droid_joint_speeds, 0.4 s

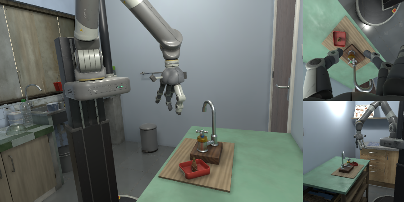R joints 19 34 57 128 -57 49 -103, 416 211 277, 0 0 -100, -94 35 0, 59, tips 0 -43 176, 30 125 157, 0 40 178, -30 124 157. Torso joints 892. Base. Camera 980 -363 473, -77 61 -20, 63 77 -8

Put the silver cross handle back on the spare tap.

done
